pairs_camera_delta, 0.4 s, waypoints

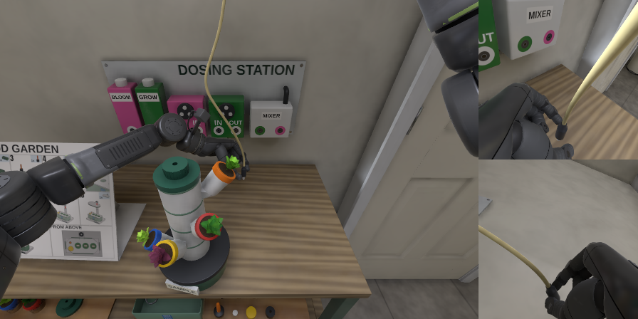R -7 -392 353, -13 -37 92, -97 -14 -19, 3, tips 16 33 124, 16 58 125, 6 45 62, -10 43 56, -22 42 51. L 8 33 604, 59 80 10, -50 46 -73, 17, tips 15 -25 124, 15 -69 125, 6 -43 74, -10 -40 67, -21 -39 60. Base. Head 0 33. Camera 550, 0 -79 -61

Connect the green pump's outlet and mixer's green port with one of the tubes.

R: position x=-1 y=+0 z=+0 rotation rx=-0.2 ry=-0.1 rz=-0.5 grip=-3 thumb thumb_x=+1 thumb_y=+12 thumb_z=-4 index index_x=+2 index_y=-11 index_z=-4 middle middle_x=+0 middle_y=+0 middle_z=+0 ring ring_x=+0 ring_y=+0 ring_z=+0 little little_x=+0 little_y=+0 little_z=+0 | L: position x=+0 y=-4 z=+2 grip=-7 thumb thumb_x=+0 thumb_y=-5 thumb_z=+0 index index_x=+0 index_y=+4 index_z=+0 middle middle_x=-1 middle_y=+0 middle_z=+0 ring ring_x=+0 ring_y=+0 ring_z=+0 little little_x=+0 little_y=+1 little_z=+0 | base forward=+0 left=+0 turn_left=+0.0 | head pan=+0.1 tilt=-0.2
